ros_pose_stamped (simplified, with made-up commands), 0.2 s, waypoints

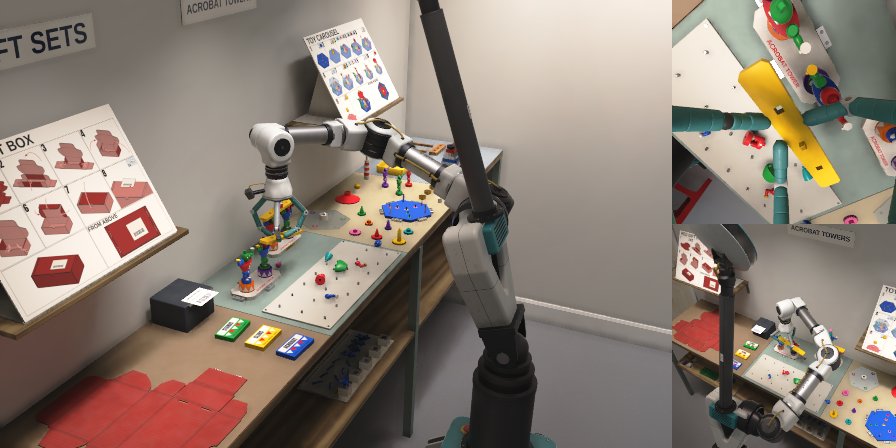R 637 11 109, -1 -1 -100, 40 -92 0, 29, tips 0 -21 165, 22 14 168, -16 5 164. Camera -229 1682 1002, 35 -84 -40, -92 -39 0
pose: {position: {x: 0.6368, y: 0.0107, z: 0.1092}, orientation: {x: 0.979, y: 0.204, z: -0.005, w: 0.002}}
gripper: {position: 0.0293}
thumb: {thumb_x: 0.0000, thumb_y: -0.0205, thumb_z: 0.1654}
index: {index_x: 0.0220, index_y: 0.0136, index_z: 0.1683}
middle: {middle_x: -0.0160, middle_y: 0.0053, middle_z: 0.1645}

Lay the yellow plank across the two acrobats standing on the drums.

pose: {position: {x: 0.6614, y: 0.0729, z: 0.1110}, orientation: {x: 0.974, y: 0.225, z: -0.001, w: 0.001}}
gripper: {position: 0.0152}
thumb: {thumb_x: 0.0000, thumb_y: -0.0177, thumb_z: 0.1637}
index: {index_x: 0.0128, index_y: 0.0072, index_z: 0.1638}
middle: {middle_x: -0.0130, middle_y: 0.0069, middle_z: 0.1638}
